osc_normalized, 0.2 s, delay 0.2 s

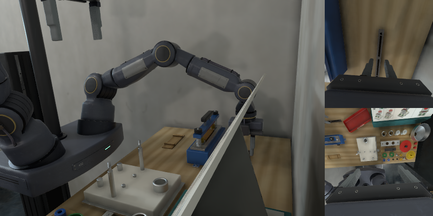R 360 -183 478, 0 0 -100, 0 -100 0, 110. L 659 235 50, 0 0 -100, 100 -1 0, 32. Base. Camera 764 -595 445, -44 86 -26, 90 44 -7

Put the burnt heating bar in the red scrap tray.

[0.000, 0.000, 0.000, 0.000, 0.000, 0.000, -1.00, 0.000, 0.003, -0.053, 0.000, 0.000, 0.000, 0.42, 0.000, 0.000, 0.000]
